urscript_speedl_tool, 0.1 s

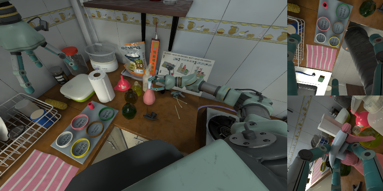R 48 471 525, -96 19 20, 19 98 -1, 38, tips 0 -18 149, 25 21 153, -24 18 152. L -324 229 305, 0 100 0, 92 0 39, 142, tips 0 82 147, 71 -41 147, -71 -41 147. Base. Head -23 49. Camera 671, 0 75 66, 100 0 0

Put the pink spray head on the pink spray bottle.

speedl(in_tool([0.002, 0.009, -0.004, 0.22, 0.00, -0.01]), a=5) # right
rq_move(214) # right
set_thumb([0.000, 0.000, 0.000]) # right
set_index([0.000, 0.000, 0.000]) # right
set_middle([0.000, 0.000, 0.000]) # right
speedl(in_tool([0.000, 0.000, 0.000, 0.00, 0.00, 0.00]), a=5) # left
rq_move(0) # left
set_thumb([0.000, 0.000, 0.000]) # left
set_index([0.000, 0.000, 0.000]) # left
set_middle([0.000, 0.000, 0.000]) # left
set_base([0.000, 0.000, 0.00])
set_head([0.00, 0.00])
